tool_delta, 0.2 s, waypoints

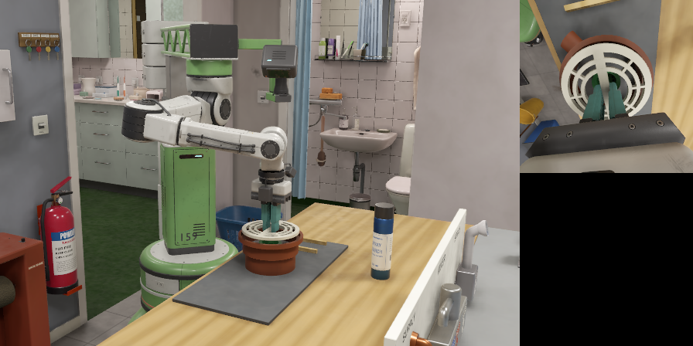R 35 472 1437, 0 100 0, 90 0 -44, 14. Base. Camera 591, 0 22 97, 100 -1 0

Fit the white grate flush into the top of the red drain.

R500500505500500500496 B500500500
